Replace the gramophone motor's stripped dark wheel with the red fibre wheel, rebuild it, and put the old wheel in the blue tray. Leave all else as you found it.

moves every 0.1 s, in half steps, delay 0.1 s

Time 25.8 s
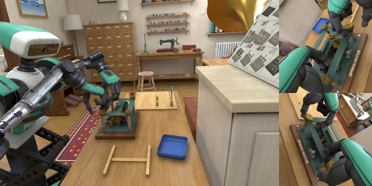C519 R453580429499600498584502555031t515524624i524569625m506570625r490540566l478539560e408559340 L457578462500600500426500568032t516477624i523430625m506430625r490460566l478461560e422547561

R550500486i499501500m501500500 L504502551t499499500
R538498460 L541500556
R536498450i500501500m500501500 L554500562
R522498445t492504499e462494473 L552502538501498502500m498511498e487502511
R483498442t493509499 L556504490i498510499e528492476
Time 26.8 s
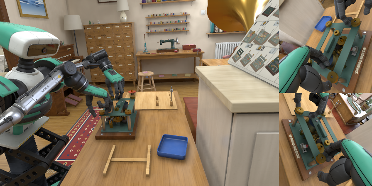C519 R454580422499600498584502554036t515524624i524575626m506576626r490540566l478539560e403559336 L465578464500600500426500567039t505484624i524431625m506431625r490460566l478461560e423548560

R521500546i500497499m501491498 L433496501t512488500
R557500519m500497500 L455498536t504494500
R552500485i500501500 L502502552t500499500
R538498460m500501500 L539500555t498501500
R536498450 L553500560
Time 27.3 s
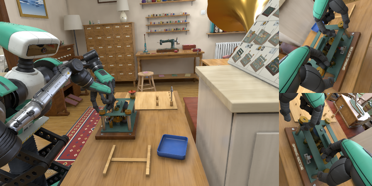C519 R459580427498600498584503555032t520522625i524569625m506569625r490540566l478539560e408560340 L457578467500600499427501568034t517475624i524430625m509422627r490460566l478461560e417549565

R521498447t492504499e464494474 L555504539m497511498
R482500445t492509499e438490459 L558504492i497510499m499508498e528494476
R452498467t498503500 L533500453i498507499m500502500
R449498510 L493496446i500501500m501499500
R455500548t502499500 L466498454
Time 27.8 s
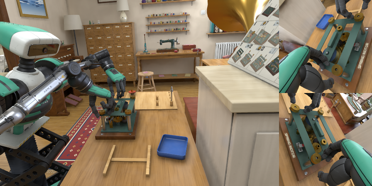C519 R457580416499600498584502555032t513524624i523572626m506570625r490540566l478539560e399558334 L468578468499600500426500568030t515477624i523431625m506432625r490460566l478461560e421548562

R450502571 L460500456m500499500
R470500562i501489499 L448498471t511493500
R521500546i500497500m501491499 L431496501t512488500
R556500517m500497500 L452498534t504494500
R550500486i500501500m500499500 L503502549t500499500
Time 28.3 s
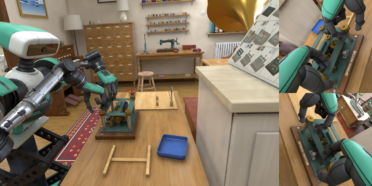C519 R456580429498600498584502555030t515524624i524569626m507569625r490540566l478539560e410559341 L455578464501600500426501568030t517475624i524430625m506430625r490460566l478461560e420548563

R536498461i500501500m500501500 L541500554t498501500
R536498450 L556500562e466502526
R523498446t492503500 L555502539m498511498
R482498445t493508499 L558502492i497510499m499508499
R452498469t498503500e445488465 L533502453m500501500
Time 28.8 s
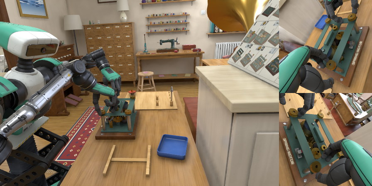C519 R462580419498600498584503555032t515522625i524570625m507570625r490540566l478539560e402560336 L465578473500600499426500568032t516476624i524428626m506430625r490460566l478461560e417549565

R449498510t501501500 L493498446i500501500
R455500548 L466498454
R448502572t501499500 L458498455m500499500
R470500564i501489499 L446498469t511494500
R522500548i500496499m500491498 L433496501t513488500
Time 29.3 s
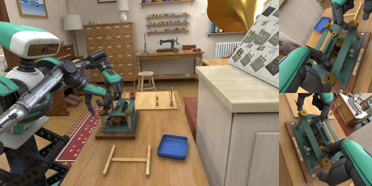C519 R451580426499600498584502555033t515524624i524571626m506574626r490540566l478539560e405558338 L463578462499600500426500568039t510485625i524431625m506430625r490460566l478461560e424548559

R556500517i500499500m500497500 L455498536t504494500
R550500486i500501500m500499500 L504500551t500499500
R538498460m500501500 L539500555t498501500
R536498450 L554500562t498501500
R522498445t493504499 L555504539m498511498e487500511
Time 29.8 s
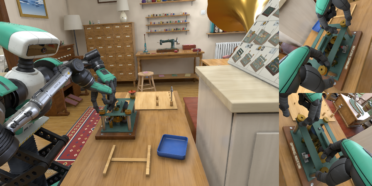C519 R461580423498600498584503555038t520516625i524569625m506570625r490540566l478539560e407560339 L460577471500600499427501568038t516476624i527421627m507425626r490460566l478461560e415550567

R482498445t493509499 L558504492i497510499m499508498
R452498467t498503500 L533500453i498507499m500502500
R449498510t500501500 L493498446i499501499m500499500
R455500548t501499500e523492513 L466498454
R448502572 L460498454i500499500
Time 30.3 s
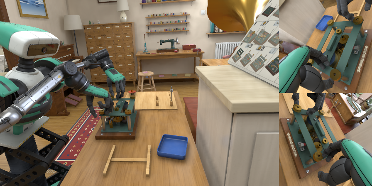C519 R456579418499600498584502554035t514524624i523578626m506570625r490540566l478539560e401559335 L467578466500600500426500567034t508480624i523431625m506431625r490460566l478461560e422548561

R470500562i500489499 L448498469t511494500
R521500546i500497499m501491498 L433496501t512488500
R556500517m500497500 L454498534t504494499
R551500488i500501500m500499500 L504500551t500499500
R536500461m500501500 L539500557t498501500
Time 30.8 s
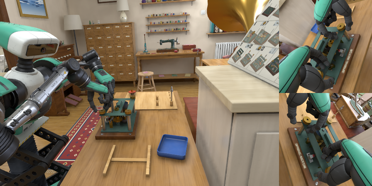C519 R458580429498600498584503555030t515524624i524569625m506569625r490540566l478539560e409559341 L455578465500600499426501568030t517475624i523430625m506430625r490460566l478461560e418548564

R536498450 L554500562
R523498446t493504499 L552502538i500501500m498511498e487498511
R484498444t494508499 L558502490i498510499m499507499e530492476
R452498467t499503500 L535500453i499507499m500502500
R449498510e484490490 L493498446i500501500m500499500
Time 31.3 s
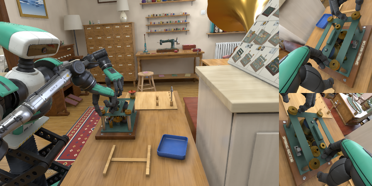C519 R460580416498600498584503555031t514524624i524569625m506570625r490540566l478539560e399559334 L468578471499600499426500568031t515476624i524430625m506431625r490460566l478461560e420549563

R455498550t501499500 L464498455
R447500570 L457498457
R470500562i500490499 L448498471t511493500
R521500546i500497500m500492499 L433496501t512488500
R557500519i499500500 L454500534t504494500
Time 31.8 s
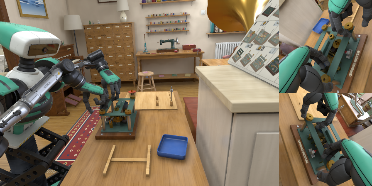C519 R451579428499600498584502555031t515524624i524569625m506571625r490540566l478539560e408558340 L459577462500600500426500568033t515478624i524430625m506430625r490460566l478461560e422547561

R550502486i500501500m500499500 L504502551t500499500
R536500461 L541500554t498501500
R536498450 L553498560t498502500
R529498453t492503500 L546502546m498511498
R503500463t493509499 L540502512i497510499m500507499
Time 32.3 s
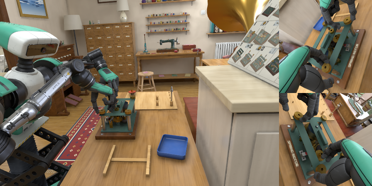C519 R462579421498600498584502555036t517519625i524570625m506569625r490540566l478539560e406559338 L462577473500600499427501568037t515476624i526421626m506428626r490460566l478461560e414550567

R482500476t498504500 L525500486i498509499m500502500
Rt501501500 L510498484i500502500m500499500
hold
Rt501499500 Li501498500m500499500
Li500499500
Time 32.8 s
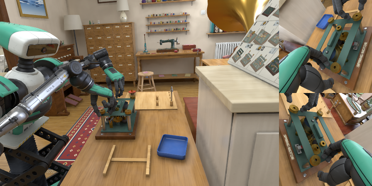C519 R461580418498600498584502555030t515524624i524570625m506570625r490540566l478539560e402559336 L466578472500600500426500568031t515476624i524431626m506430625r490460566l478461560e417550565

R498498501
R495498497 L501498496
R484498484500502500500 L510498484500502500500e515494487
R472498480e466490480 L516498472500504500500e524490477
R466498505500504500500 L497500465500504500500
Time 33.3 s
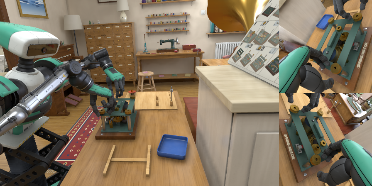C519 R459579416498600498584503554031t515524624i524570625m506570625r490540566l478539560e398559334 L468578470500600500427500568031t515476624i524430626m506430625r490460566l478461560e420549563

R464498543500504500500 L471498463499504498500
R457502567500504500500 L457500459500504500500
R451502577501502502500 L451498459500506500500t508497500
R493500557i501492499 L437496487t514491500
R546500531500502500500i500498500m500494499 L436496523499504498500t510488499
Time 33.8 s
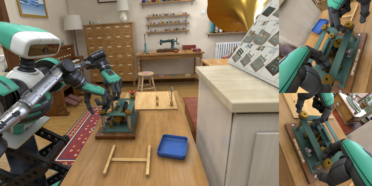C519 R451579427499600498586502551032t515524624i524570625m506572626r490540566l478539560e407558339 L461577462500600500430500571036t512481625i524430626m506430625r490460566l478461560e423548560

R558500498501504502500i500500501m500499500 L480500549498504501500t502497500
R541500470500504500500i500501500 L528502554499504503500t498500500
R530498450501504497500 L553500554501504502500
R529498446499506498500 L559500552502502499500m498509498
R499498446t493506499e451492465 L556502511503502501500m499511497e513496489
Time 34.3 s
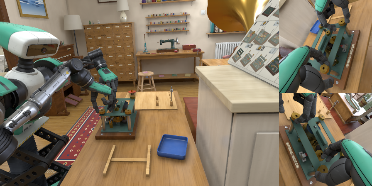C519 R461579422499600498588502547036t519518625i524570625m506569625r490540566l478539560e406559338 L461577471500600499433501574037t516476624i526421627m506426626r490460566l478461560e415550567

R458498455500504500500 L545502462501504502500i498510498m500503499
R444498491500504500500t500501500 L509498443500504500500i500503499m500499500
R455500538500504500500 L472498452501504497500i501500500m500498501
R462500571501502502500 L457500464499504498500i500499501
R461502580501502502500i501491499 L449500466498504501500t508496500
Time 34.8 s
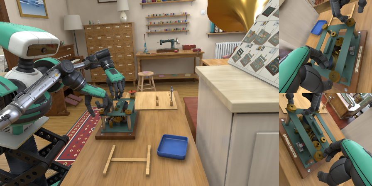C519 R454579422499600498590501543037t515524624i524576626m505576627r490540566l478539560e404557336 L464578464500600501436499577040t506485624i524431625m506430625r490460566l478461560e422549561

R498502559501502502500i500491499 L439496493497504499500t511489500
R549500528500504500500i500498500m500494499 L440498530499504498500t506491500
R558500492501504502500m500499500 L484500549500504500500t501498500
R539500464500504500500i500502500 L533500550501504502500t499501500
R527498447499504498500 L557500547501504502500t498502500e482502514
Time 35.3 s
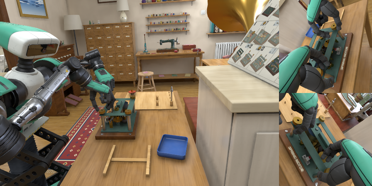C519 R459579427498600498592503540031t516523625i524569625m506569625r490540566l478539560e410558341 L456577468500600499439501579032t517475624i523431626m507426626r490460566l478461560e417550566

R524498444499504498500i500501500 L561502545501504502500m499509498
R492498448500504500500t497507499e448492464 L554504505500504500500i499506499m499510498
R452498461500504500500 L540502460500504500500t499500500i499509498m500502499
R445496499500506500500t500501500 L502498442502504499500i500502499
R460500540 L469498455502504499500m500498500
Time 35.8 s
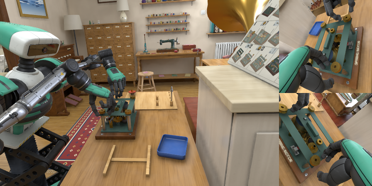C519 R456579416499600498593502537031t515524624i524570625m506570626r490540566l478539560e400557334 L469577468499600500442500581030t515477624i523431625m506432625r490460566l478461560e422550562

R468502571501502502500 L453500467500504500500i500498500
R468504578499502503500i501489499 L446500471498504501500t508495500
R505502555499502503500i500492499m501493498 L439498499497504499500t510489500
R554500523500504500500i500498500m500494498 L444498535499504498500t505491499
R557500488500504500500i500501500m500499500 L490500552500504500500t500498500
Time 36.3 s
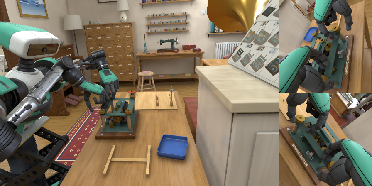C519 R454579429498600498594502533030t515524625i524568625m506570625r490540566l478539560e413557344 L456577463500600500445500583031t516476624i523430625m506430625r490460566l478461560e419550564

R534500462500506500500e476498478 L538502546501504502500t498501500
R520500445 L564500540501504502500
R519500441499504498500 L565502538501504502500m499509499
R486500450499504498500t497507499 L555502501500504500500i499506500m500509499e522498482
R449498466500506500500t499503499 L536502455500504500500i499509500m500502500e546490460
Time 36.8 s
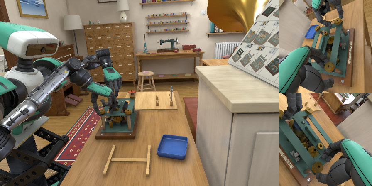C519 R462579418498600498596502529032t515523625i524570625m506570626r490540566l478539560e404557337 L466577473499600500448500586033t515476624i524426625m506430625r490460566l478461560e417551565

R444498503t500501500 L496498442501504497500i500503500
R466498545500504500500t500499500 L464496459501504497500i500501500m500499500
R474500576501502502500 L449498472500504500500i500499500
R476502581501502502500i501490499 L444500476498504501500t508495500
R511502553501502502500i500492499m501493498 L441498505498504501500t510489500
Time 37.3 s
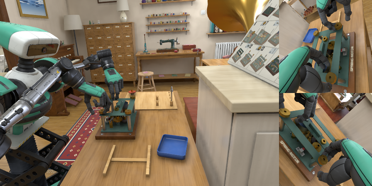C519 R452579427498600499597502525034t515524624i524571625m506574627r490540566l478539560e411557342 L461577462500600500452500588036t513482625i523431626m506430625r490460566l478461560e423550560

R554500516500504500500i500498500m500494498e533496529 L449498538500504500500t505492499
R542500480i500501500m500499499 L500500538t501498500
R503500457 L549502516t498501500
R485500461 L550500498
hold
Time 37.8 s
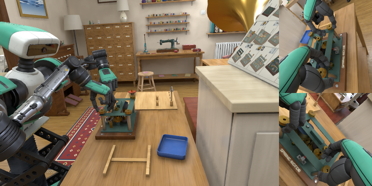C519 R457579423498600499597502523031t515524624i524570625m506570625r490540566l478539560e409557341 L461577467499600500454500589030t515476624i523431626m506430625r490460566l478461560e420551563

R497500499 L503498501
hold
Rt500503500i500498500m500498500 Lt500497500i500503500m500503500
Rt500505500i500496500m500496500 Lt500495500i500506500m500505500
Ri500496500 Lm500505500
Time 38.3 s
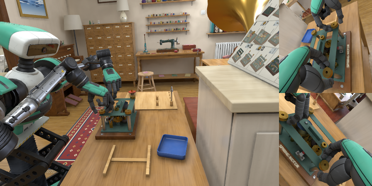C519 R457579423498600499597502523029t515525624i524569625m506569625r490540566l478539560e409557340 L462577467500600500453500589028t515475624i523432626m506432625r490460566l478461560e420551563

Rt500505500i500496500m500496500 Lt500496500i500506500m500505500
Rt500504500i500496500m500496500 Lt500501500i500506500m500505500
Rt500504500i500495500m500501500 Li500506500m500501500
Rt500499500i500495500 Lt500495499i500502499m500502499
Rt501504498i499499499m500498499 Lt501487497i499503498m500504498r500499498l501499498
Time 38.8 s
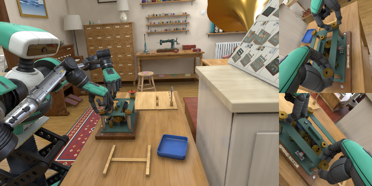C519 R457579423498600499597502523020t515530625i524564626m506566625r490540566l478539560e409557340 L462577467500600500453500589021t515474625i524439626m506436626r490460566l478461560e420551563

Rt501511497i499496499m500494499r500500498l501501498 Lt502482495i499505497m499507497r500500497
Rr500500497 Lt501487497i499505498m500505498l501499497
Rt501511497i499495498m500494498l501500497 Lt501488497i499507498m500506498r500500497
Rt501511497i499494498r500500497l501500497 Lm500507497r500500497l501500498
Rr500500497 Lt501487496l500500498
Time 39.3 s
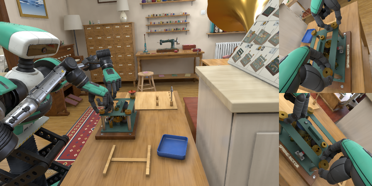C519 R457579423498600499597502523018t515531624i524564625m507565625r490540563l479540557e409557340 L462577467500600500453500589018t515471624i524438625m507436625r490460563l479460556e420551563

Rl500500498 Lr500500497l500500498
Rr500500497l500500498 Ll500500498
R500498500500496500500 L498498501500496500500t501486496i499507498r500499497l500499498
R500498500500472500500r500501497l500501498 L498498501500472500500r500499497l500499498
R499496498499446498500 L500498500500444500500t501485496i499508498l500499498e498482501
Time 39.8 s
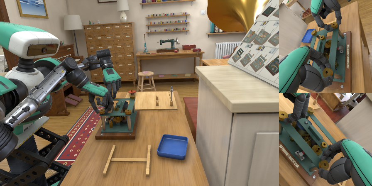C519 R457579423498600498597502526018t515531624i524563625m507565625r490540559l479540554e408557340 L462577467500600500451500587018t515470624i524439625m506437625r490459559l478460553e419551564

R499496498499430498500 L500498500500430500500m500508497r500499498l500499498
R499496498499428498500t501513496m499494498r500501498l500501498 L500498500501428497500t501483495i498509497
R500496500501440497500t501514496i499493498m499493498e484504490 L500496500501440497500r500499499
R500494500502456499500t501516495i499492498m499492497 L500494500500454500500r500498499
R500490500500476500500m500492497r499501499 L498490501500474500500
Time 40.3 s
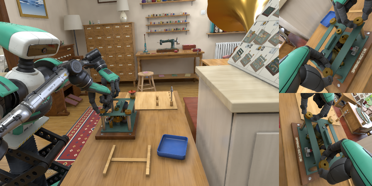C519 R457579423500600498568502573018t515531624i524563625m506565625r490542556l478541551e403559336 L462577467500600500412500548017t515470624i524439625m507437625r490458556l478458551e422546560

R500484500 L498484501
R498478501m500492497 L501476502
R497474497500504500500 L506470504501502502500
R498474486500508500500 L514468512
R498478473501512502500 L528474520500502500500e490490508
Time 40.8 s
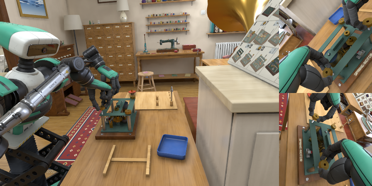C519 R457573422499600498565502576017t515531624i524563625m506565625r490542556l478541551e404557337 L463571468500600500409500542017t515470624i524439625m507437625r490457556l478458551e423544559

R497496457501516502500 L545494534500504500500
R496516442500518500500 L558514544
R496540430500522500500 L570532553500504500500
R497552421500526500500 L577542557500504500500
R497564419500528500500 L581552560500504500500
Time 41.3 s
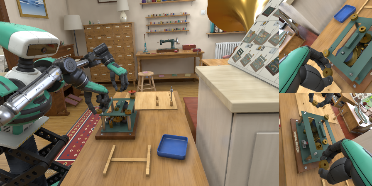C519 R456578409499600498576502565017t515531624i524563625m506565625r490542556l478541551e389558329 L477574478499600500410499544017t515470624i524439625m507437625r490457556l478458551e419548564

R496568422498528501500 L577556557499504498500t503483495m499509497
R494568424499528503500 L572560554499504498500
R495566428501528502500 L567560550499504498500
R497564440500524500500 L550564538e497516503
R498558456500520500500 L531564524500502500500
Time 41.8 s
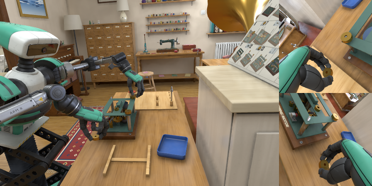C519 R455595389497600499589503545017t515531624i524563625m506565625r490542556l478541551e369555325 L495589492499600500412499548017t516470624i524439625m506437625r490457556l478458551e417554565

R498548475500516500500 L514556510
R499538490500512500500 L506544504499502498500
R499524498 L500530500
R499514498 L498518501
R499506498500502500500
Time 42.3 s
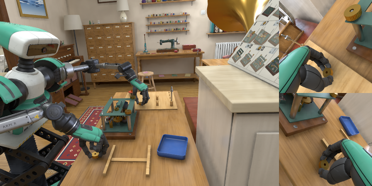C519 R454605385497600499593503535017t515531624i524563625m506565625r490542556l478541551e366555325 L498601495499600500413500549017t516470624i524439625m506437625r490457556l478458551e417557566

L500502500
Lt500483495m500508497
hold
Rt501512497i498494498m500493498 Lt500487497i499507498m500506498
Rt500504499i499498499m500498499 Lt501496499i500502499m500502499
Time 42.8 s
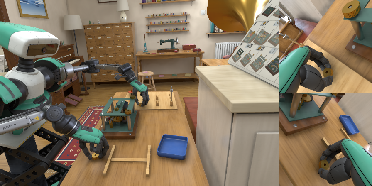C519 R454606385497600499594503535017t515531624i524563625m506565625r490542556l478541551e366555325 L498602495500600500413500549018t515471624i524439625m506437625r490457556l478458551e417557566

Rt500499500i500501500m500501500 Lt501500500i500499500m500499500
Rt500499500i501501500m500502500 Lt501501500i500498500
R500500500t500499500i501502500m500502500 Lt500501500i500498500m500498500
Rt500498500i500503500m500502500 Lt500502500i500498500m500498500
Rt500494500i500506500m500505500r500499501l500499501 Lt500505500i500493500m500494500r500501501l500501501
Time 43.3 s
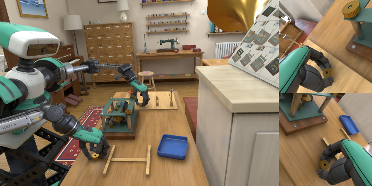C519 R454606385497600499594503535022t515529624i525565625m506567625r490542556l478541551e366555325 L498602495500600500413500549022t516473625i524437625m506435626r490457556l478458551e417557566

Rt500493500i499506500m500505500r500497503l501498503 Lt500507500i500492500m500493500r500501502
Rr500498506l501498505 Lt499505500r500502506l501502505
Rl500499503 Lt499502500r500501504l501501504
Ri500501500l500500502 Lr500501507
Rr500500502l500500502 Lr500501505l500501504
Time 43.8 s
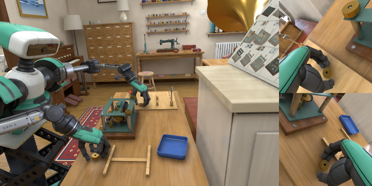C519 R454606385497600499594503535035t514522624i524571625m506572625r490540562l478539555e366555325 L498602495500600500413500549036t515479625i524428625m506428626r490459561l479460555e417557566

Rr500500502 L500498500l500501504
R498494501 L500492500l501501503
R498484501r500500502l501500502 L500484500r500500501
R501470502499498498500r500500502 L497470499500502500500l500500501
R503456503r500500502 L498456494500504500500
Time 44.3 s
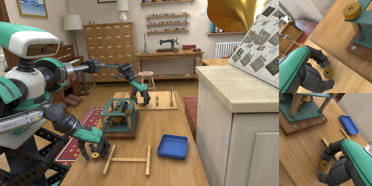C519 R454604385497600499594503535035t514522624i524572625m506572625r490540564l479539558e366554325 L498600495499600500413500549036t515479625i524428625m506428626r490460566l479461559e417557566

R510444511500496500500l500500501 L496442482500508500500
R522440522500492500500 L493434466500512500500
R541442537500490500500 L490428451500514500500e526472477
R556446549500490500500e600522518 L489424440500516500500e532468469
R563448559500490500500e612516529 L488428437500516500500e533470464
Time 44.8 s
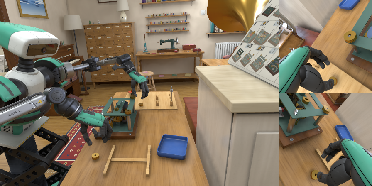C519 R461590390498600499592503540035t514522624i524572625m506572625r490540566l478539559e380558327 L497584487500600500418500557036t515479625i524428625m506428626r490460566l478461560e422551561

R567446562499488498500 L488436437500514500500
R565448563500488500500 L488452445500512500500
R564448561500490500500 L488470451500510500500
R560452556499490498500 L493496465500508500500
R555460552499490498500 L494514477500506500500
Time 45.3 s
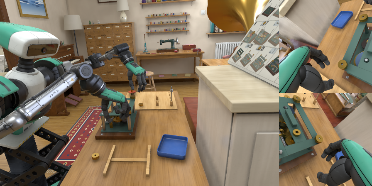C519 R478577406497600498587503549035t514522624i524572625m506572625r490540566l478539559e407559339 L494571472500600500424500566036t515479625i524428625m506428626r490460566l478461560e429547553

R545474542499492498500 L498524488
R536488533 L499522496
R524508522499496498500
R515524514499496498500 L498504501
R507530508
